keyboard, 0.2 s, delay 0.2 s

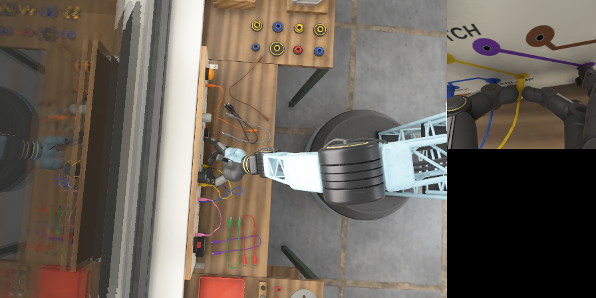R -47 1371 57, -74 68 0, 19 21 96, 4, tips 0 -16 159, 30 94 177, 0 11 161, -30 93 177. Base. Camera 1467, 1 100 9, 100 -1 0

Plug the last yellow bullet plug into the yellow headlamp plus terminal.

> d1 w1 j6 x4 thumb 0 4 -3 middle 0 -5 -5
